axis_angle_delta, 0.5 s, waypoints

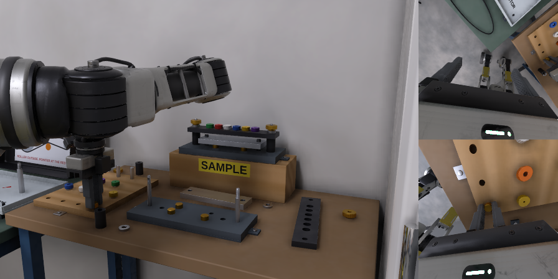R 368 -167 16, 0 0 -100, 82 -57 0, 17. L 367 167 244, 0 0 -100, 0 -100 0, 110. Base. Camera -522 -287 347, 96 -17 -21, -18 -98 0

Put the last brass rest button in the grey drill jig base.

right position: -0.1 -0.1 2.5; gripper: 0.0
base: 0.0 0.0 0.0
